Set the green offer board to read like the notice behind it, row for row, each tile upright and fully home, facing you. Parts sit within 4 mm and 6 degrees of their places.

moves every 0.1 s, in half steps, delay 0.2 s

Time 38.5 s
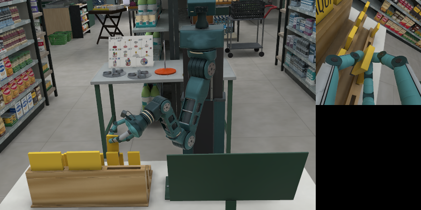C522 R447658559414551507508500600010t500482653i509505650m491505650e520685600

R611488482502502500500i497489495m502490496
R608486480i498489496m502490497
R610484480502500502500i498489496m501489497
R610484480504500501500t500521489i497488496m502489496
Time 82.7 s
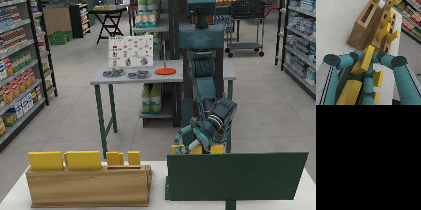C522 R509658532418557502502500600007t500481652i508504649m493504649e551680585

Ri496484494m506483492
Rt500523487i494492496m507491494
R500498500t500508497i499496499m502495499
Rt500499500i501500500m499500500
R500498500t500499500i501501500m499501500
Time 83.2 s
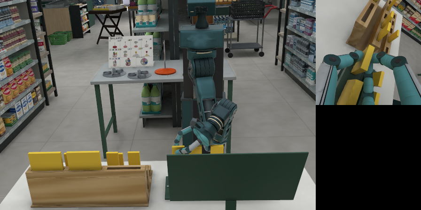C522 R509659532417556502502500600007t500481652i508504649m493504649e551681585

Rt500499499i502501500m498501500
R500498500t500499499i503502500m497501500
R500494500t500496499i508505501m492505501
R498476502t500489500i515508502m483510502
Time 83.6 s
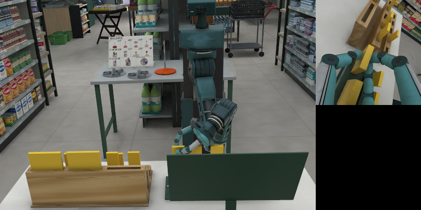C522 R510659532417556501502500600012t500478652i509505649m491505649e551681585

R495458505t500491501i513508503
R486450514500500502500t500496500i509505502m490506502
R473450526503498504500t500501500i505503501
R455454541503498504500i503502501
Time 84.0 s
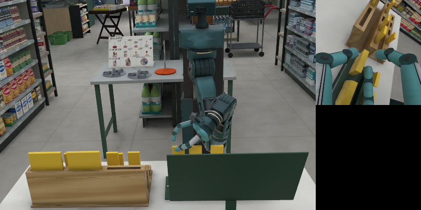C522 R509653532417556501502500600040t500468652i522513651m476514651e551678582

R437460552505496503500
R422472550505496505500
R411480541507496507500
R400488524507496507500
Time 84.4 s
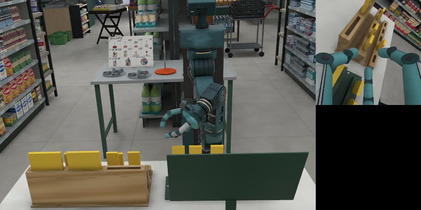C522 R500644540416554501500498600043t500470652i526515652m474515652e547675577

R394492509507496505500
R392498493507496503500
R390504481505496503500
R393506473505496503500
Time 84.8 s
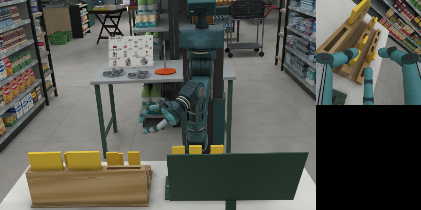C522 R476641546414550501497493600043t500470652i526515652m474515652e532675578

R393506469505496503500
R391506471502496502500
R390506479500496500500
R389502488
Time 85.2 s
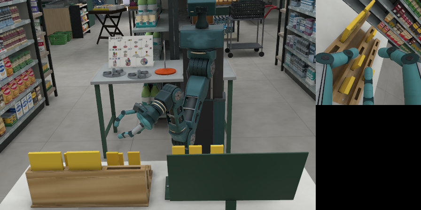C522 R453642540413549501495489599043t500470652i526515652m474515652e517673580

R388500492
R388496494498502498500
R390492496495502497500
R390492492493504495500
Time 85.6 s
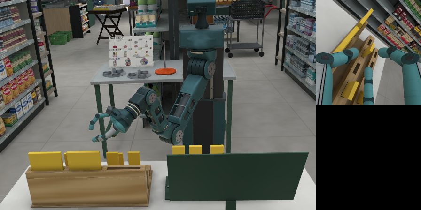C522 R429643538413549500494489599043t500470652i526515652m474515652e504668583

R389496488493506495500
R392504479492506497500
R397514470492508497500
R410528464492508497500
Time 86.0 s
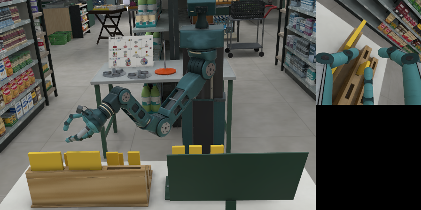C522 R405641536415553502498493600043t500470652i526515652m474515652e491657583

R426538462492508499500
R451542471494506501500
R475536479496502501500
R492522489
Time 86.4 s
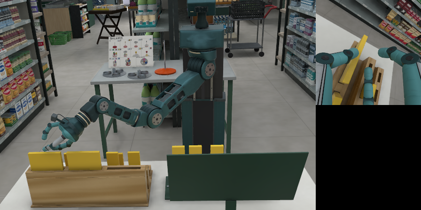C522 R386648530416555505505499600043t500470652i526515652m474515652e483645582

R499508494
hold
hold
hold
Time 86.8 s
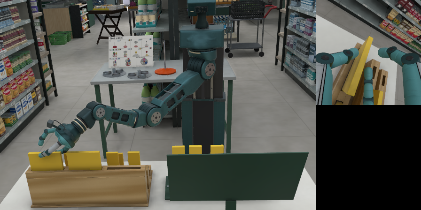C522 R384652528416555504505500600043t500470652i526515652m474515652e482643581

hold
R502514500t500505500i495497500m504498500
R500528498t500511500i490495500m509495500
R500528498t500512500i490494500m510494500
R500516498t500511500i490494500m510494500
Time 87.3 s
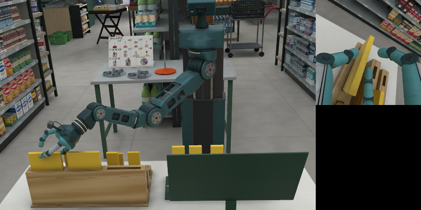C522 R384654528416555504505500600039t500473652i524514653m476514652e482644581

Rt500507497i491495496m509495496
Rt500515492i479488487m520489488
Rt500524485i470483477m528484478
Rt500526485i475485481m524486482
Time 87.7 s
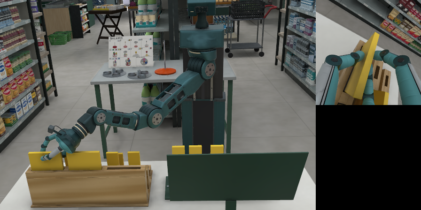C522 R384657527416555504505500600016t500483652i514508652m487508651e483645582

R500494502t500527483i477487481m522487482
R500486500t500528484i479488483m520488484
R500470500t500527484i479488482m520488483
R500458502
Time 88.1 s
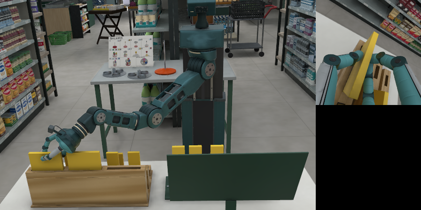C522 R384657528416555504505500600006t500481652i506504648m494504647e483645582

R502450512
R503448522
R519450536500500502500
R540454541502500502500
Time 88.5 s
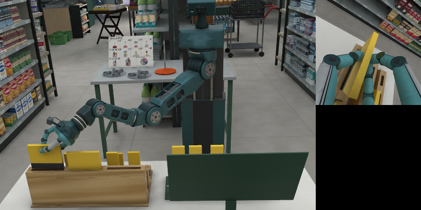C522 R384648529416555504505500600006t500481652i506504648m494504647e481643581

R572462534
R596468521
R610476506502500502500
R613478498
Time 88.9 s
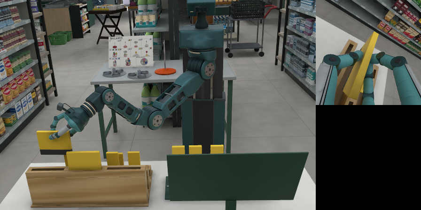C522 R395638537416554504504499600006t500481652i506504648m494504647e483648583

R612482494
R614484492
R614484492502502500500
R616486489
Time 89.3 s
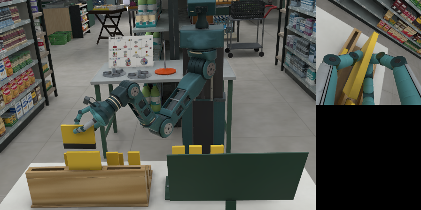C522 R419634536415553504504499600006t500481652i506504648m494504647e493656580

R613486488
R613486488
R614486490500502500500
R616486489
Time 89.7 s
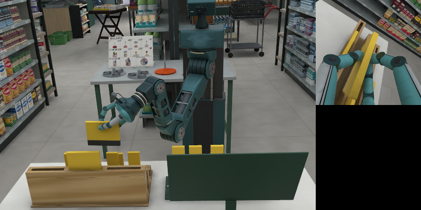C522 R443631534415553504504498600006t500481652i506504648m494504647e505660573

R616486491502502500500
R616486493
R615488496
R615490500500502500500
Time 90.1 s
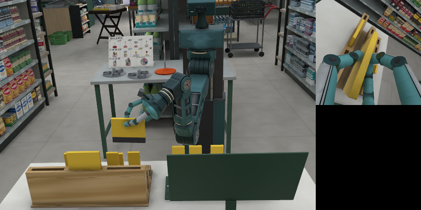C522 R467628533415552505505498600006t500481652i506504648m494504647e520661566

R613494502500504500500
R614496504
R614500508
R613504510
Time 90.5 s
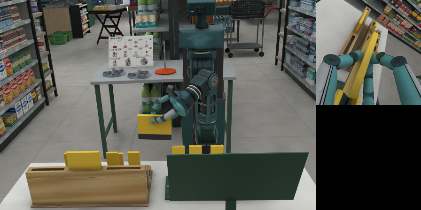C522 R492626533415552506506498600006t500481652i506504648m494504647e539660561

R611508512
R611512512500502502500
R611516514
R611518514500500502500
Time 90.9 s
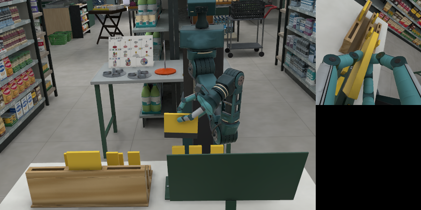C522 R513627535415552506506498600006t500481652i506504648m494504647e559660564

R609520515
R609524513
R608526509498498500500
R607528503498498502500
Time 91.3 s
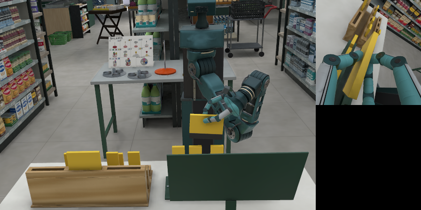C522 R540631538414551506506498600006t500481652i506504648m494504647e576663572

R607532497
R605536487500498502500
R594540468498496502500
R576542453
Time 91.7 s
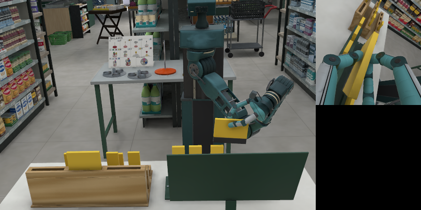C522 R563638539413549505505499600006t500481652i506504648m494504647e587663580

R549544450498498500500
R523542460498496500500i480487483m519488484
R507528479
R501514494t500528484i480487483m519488484
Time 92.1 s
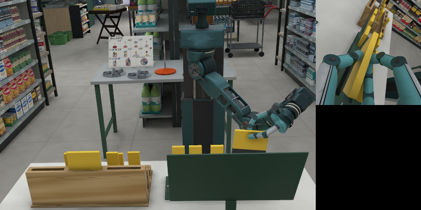C522 R578647530412547503503500600006t500481652i506504648m494504647e592660582

Ri480487483m519488484
Ri480487483m519488484
Ri480487483m519488484
Ri480487483m519488484
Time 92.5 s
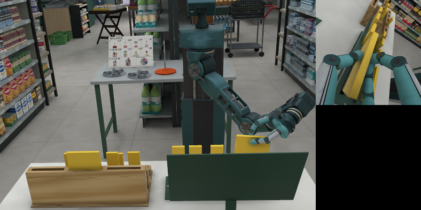C522 R578650528412548502502500600006t500481652i506504648m494504647e591661582

Ri480487483m519488484
R498502500500500498500i480487483m519488484
R500506502498500498500i480487483m519488484
R502510502i480487483m519488484
R506514499i480487483m519488484
R510514499i480487483m519488484
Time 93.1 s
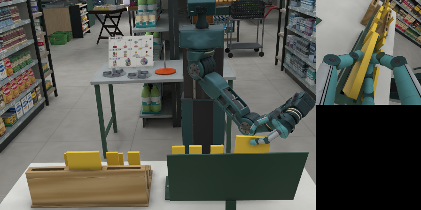C522 R578650528413549502502501600006t500481652i506504648m494504647e591661582

R510514501i480487483m519488484
R504514501499498496500i481487483m519488484
R496518501499498492500i481487483m519488484
R490522499500500488500
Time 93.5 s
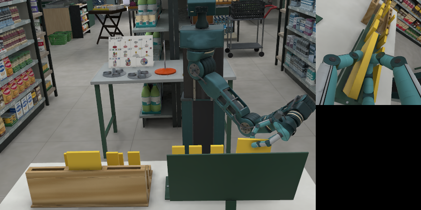C522 R580654528413548501502501600006t500481652i506504648m494504647e591662583

R488524500500502488500
R492516501
R496506501500500498500
hold
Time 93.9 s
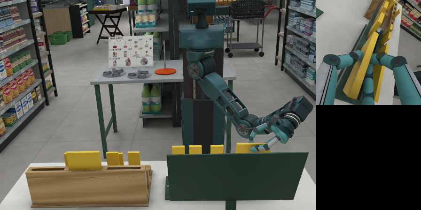C522 R579658528416554501502501600006t500481652i506504648m494504647e589664584

hold
Rt500514493i489494492m511494492
Rt500501500i499500500m501500500
R498498500t500499500i501500500m499500500
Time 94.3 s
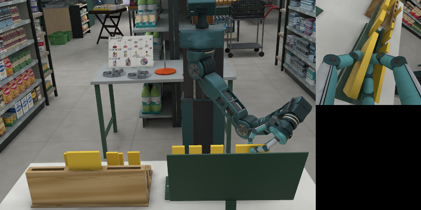C522 R578659528417555501502501600006t500481652i506504648m494504647e588665584

Rt500499500i502501500m498501500
R498498500t500499500i502501500m498501500
R500494500t500498499i502501500m498501500
R500478502t500492499i513507502m488507502
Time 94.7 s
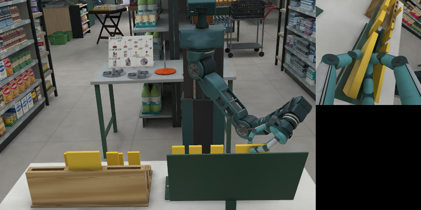C522 R578659528417555501502501600010t500478653i508504648m492504648e588665584

R503458506t500490499i516509503m485509503
R507434517500498500500t500494500i514508503m486508504
R510416525t500499501
R514408524498498500500i504502502
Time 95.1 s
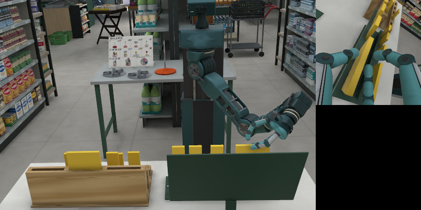C522 R578652529417555501502501600035t500469652i520512650m480511650e590663583

R515410520t500501500i502501501m498501501
R515422504500498502500
R514436488500498502500
R516450469
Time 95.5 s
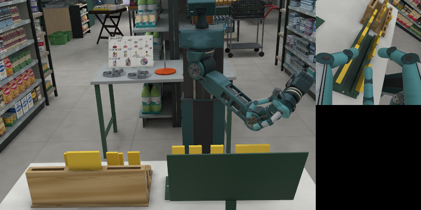C522 R581636533417556499500503600043t500470653i526515652m475514652e597654581

R516462457498498500500
R513474452500500500500
R513488452502504500500
R512502456
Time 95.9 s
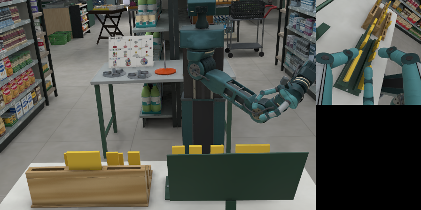C522 R585623527416555498499503600043t500470652i526515652m474515652e601643576

R511512462500502498500
R507510477500502498500
hold
hold
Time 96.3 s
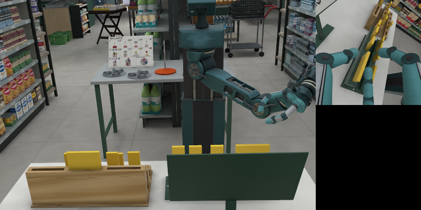C522 R587624518417555501502502600043t500470652i526515652m474515652e600635571

hold
hold
hold
hold
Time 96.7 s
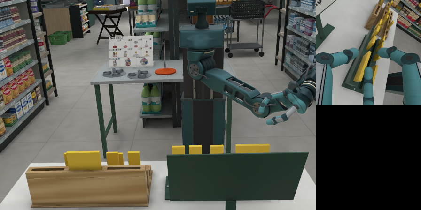C522 R587624518417556501502502600043t500470652i526515652m474515652e600634571

hold
hold
hold
hold
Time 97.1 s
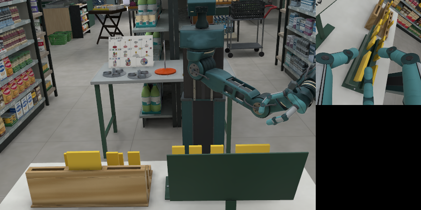C522 R587624518417556501502502600043t500470652i526515652m474515652e600634571

hold
hold
hold
hold
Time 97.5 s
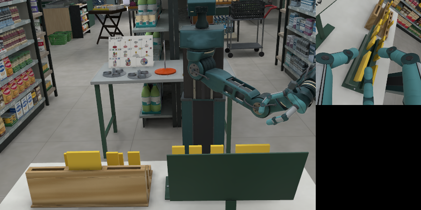C522 R587624518417556501502502600043t500470652i526515652m474515652e600634571

done
